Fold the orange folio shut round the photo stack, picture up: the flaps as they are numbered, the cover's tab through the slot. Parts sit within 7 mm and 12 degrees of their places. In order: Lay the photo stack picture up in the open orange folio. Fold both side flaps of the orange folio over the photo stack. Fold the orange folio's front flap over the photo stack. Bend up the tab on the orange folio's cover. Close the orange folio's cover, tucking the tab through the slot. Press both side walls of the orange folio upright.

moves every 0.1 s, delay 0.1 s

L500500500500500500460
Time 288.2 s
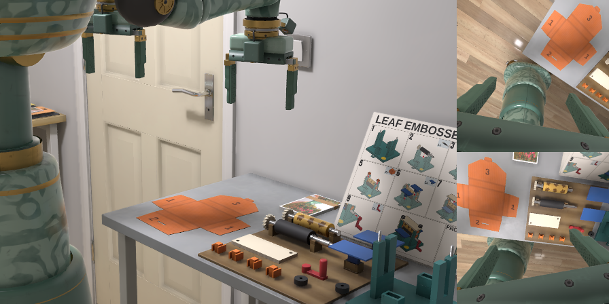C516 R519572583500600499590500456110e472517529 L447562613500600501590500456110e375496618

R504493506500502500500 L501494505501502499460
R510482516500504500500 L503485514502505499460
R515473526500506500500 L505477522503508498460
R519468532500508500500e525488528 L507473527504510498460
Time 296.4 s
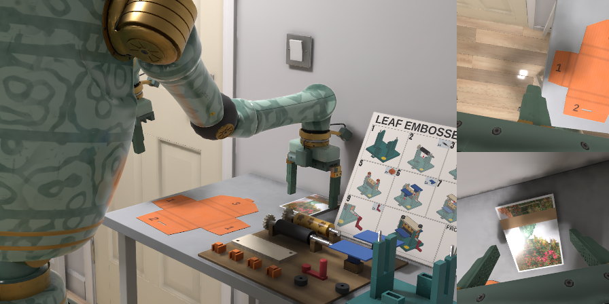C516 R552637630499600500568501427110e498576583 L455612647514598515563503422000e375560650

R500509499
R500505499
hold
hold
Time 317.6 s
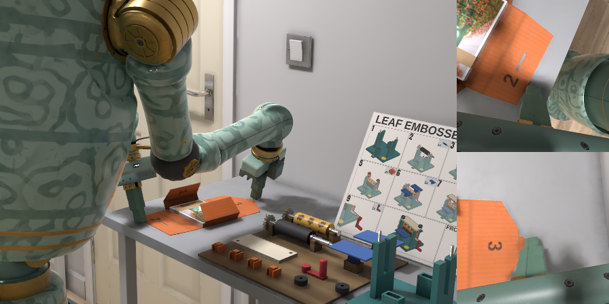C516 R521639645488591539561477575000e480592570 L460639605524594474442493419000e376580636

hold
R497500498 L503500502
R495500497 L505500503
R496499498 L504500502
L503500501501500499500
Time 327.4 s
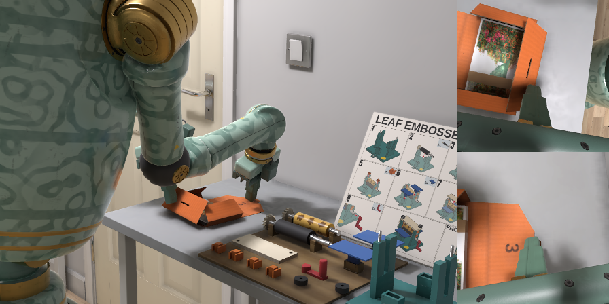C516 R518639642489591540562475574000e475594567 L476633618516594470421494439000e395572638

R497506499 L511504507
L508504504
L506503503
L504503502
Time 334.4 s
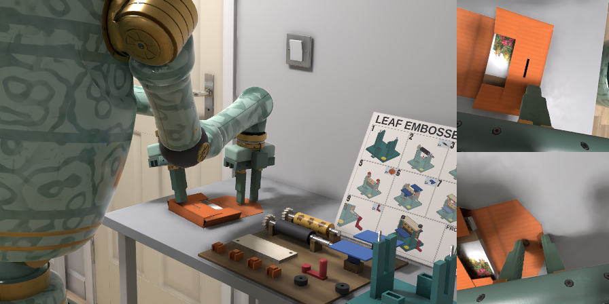C516 R516640637496600497581505559028e483588575 L480633621516594469421493439000e399571637

hold
hold
R501496501502499500500
R504491502506498501472
R511489504513492505500
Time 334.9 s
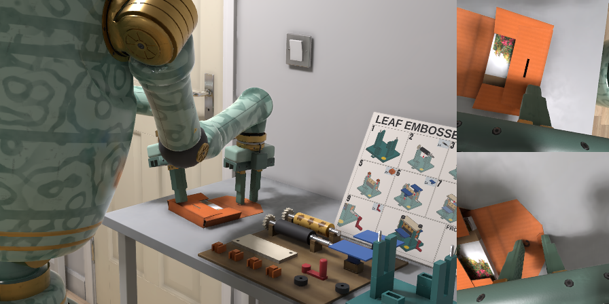C516 R516638637496600500580504560028e483589575 L480633621516594469421493439000e399571637

R517491505519486509500
R519497505519485509500e516504490
R518503504516487507500
R513506501509492504500
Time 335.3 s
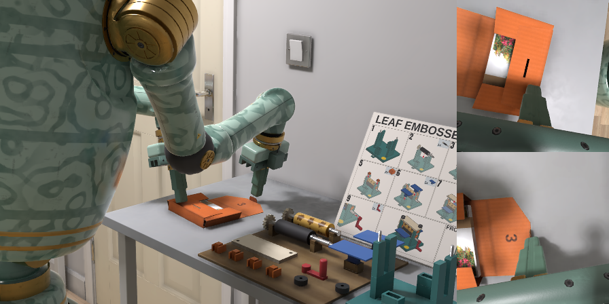C516 R523636639481596522567496574000e489590571 L480633621516594469421493439000e399571637

R507507499
R502504499501500500500
R500501500
hold
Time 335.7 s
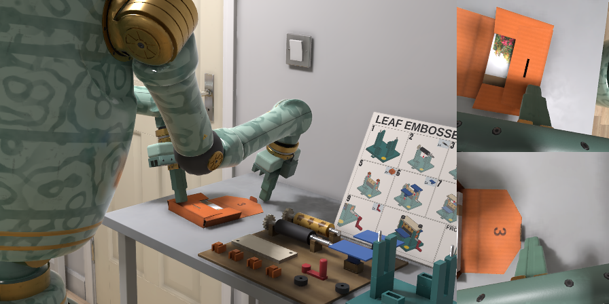C516 R526638640478594527563493577000e490590571 L480633621516594469421493439000e399571637

hold
hold
R499503498
R497505496
hold
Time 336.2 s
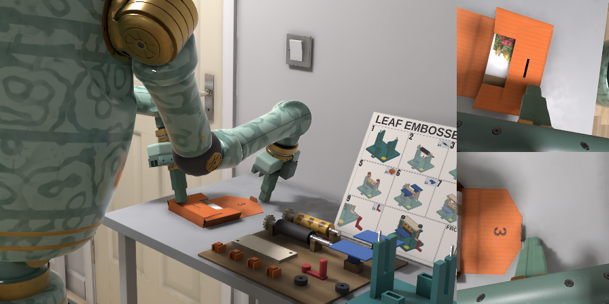C516 R525639639478594527564493577000e489591570 L480633621516594469421493439000e399571637

R499502499
hold
hold
R495501497
R492500495
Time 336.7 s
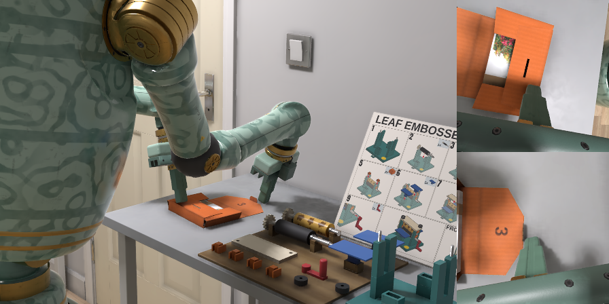C516 R525639638478594527564493577000e489591570 L480633621516594469421493439000e399571637

R494500496
R497499499
R497498499
R497497499
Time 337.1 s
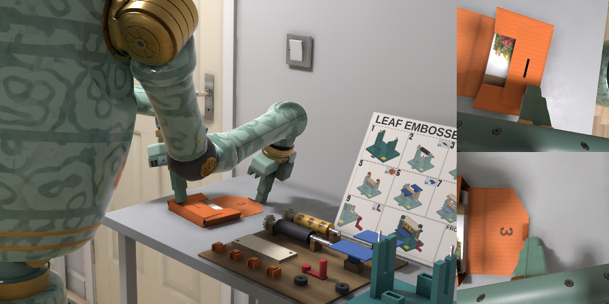C516 R524639637479594527564492577000e487592569 L480633621516594469421493439000e399571637

R497495499
R497493499
hold
hold
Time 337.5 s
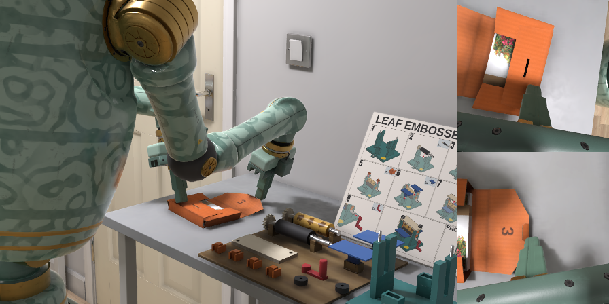C516 R523637637479594527564492577000e488592568 L480633621516594469421493439000e399571637

hold
R495492498
R493483496
R488479493
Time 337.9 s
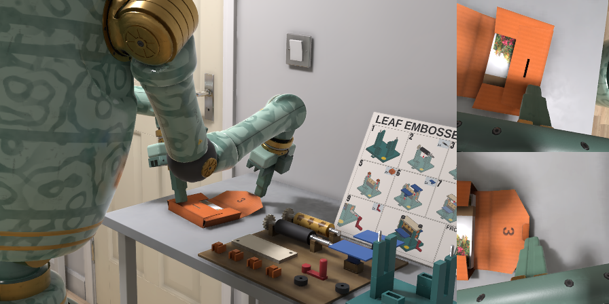C516 R522633636479594527564492577000e488593568 L480633621516594469421493439000e399571637

R483479490499501502500e501507488
R480483488497506504500
R481488488494511507500
R482494488493513509500
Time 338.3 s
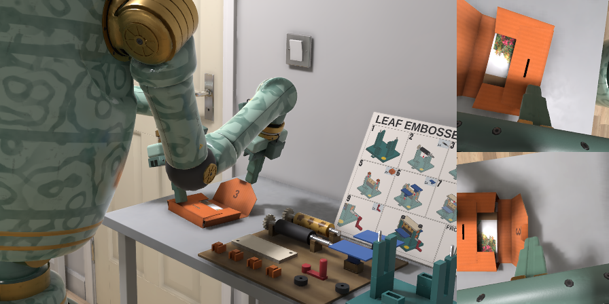C516 R516624631477594525571498571000e487595563 L480633621516594469421493439000e399571636

R484500489493513509500
R490502493495508506500
hold
hold
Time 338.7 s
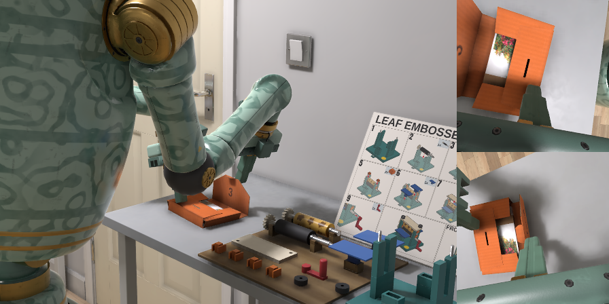C516 R511624628473594522578509561000e487597561 L480633621516594469421493439000e399571636

R499500500
hold
Re509501495
Re517502490
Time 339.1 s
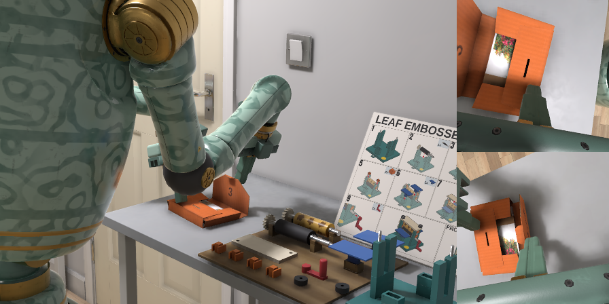C516 R511624628473594522578509561000e488597560 L480633621516594469421493439000e399571636

Re518502489
R500503499499501502500e514501492
R497511499496502506500e506499499
R495519499495503507500e497499504
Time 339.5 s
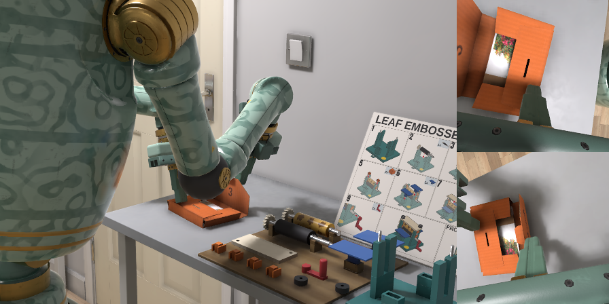C516 R511627628469593519579514560000e494597558 L480633621516594469421493439000e399571637

R497525500
R498522500500500500500
R496508498503500496500
R493497496505500493500
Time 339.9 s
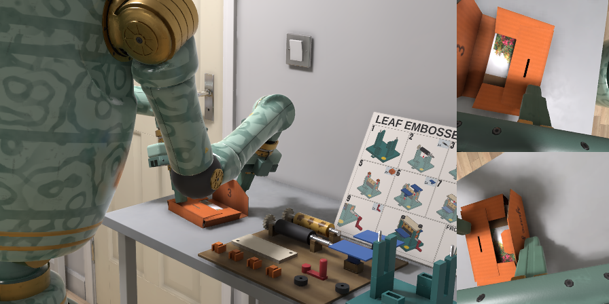C516 R509634628469593519580515558000e488598558 L480633621516594469421493439000e399571637

R491494494505500493500
R490495494505500493500
R490497494505500493500
R490498494504500494500
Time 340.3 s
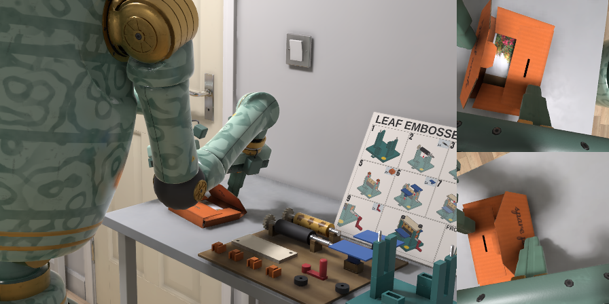C516 R506632625479594527581501559000e481601552 L480633621516594469421493439000e399571637

R491500494504500495500
R493501495503500496500
R496501497
hold
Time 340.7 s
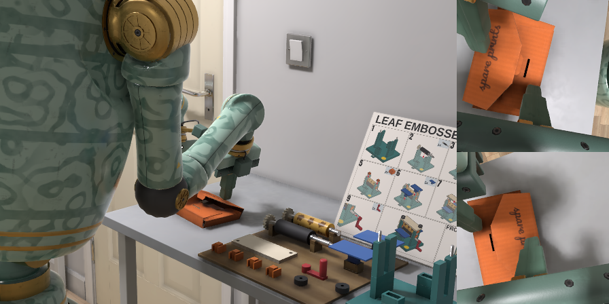C516 R503632623485594531580493559000e475603548 L480633621516594469421493439000e399571637

hold
R498500499
R496500497
R496501497e499501495
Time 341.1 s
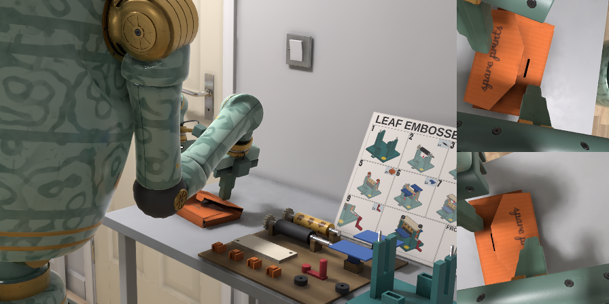C516 R502632623485594531580494559000e474603548 L480633621516594469421493439000e399571637

R497501498e500501496
Re500501498
hold
hold
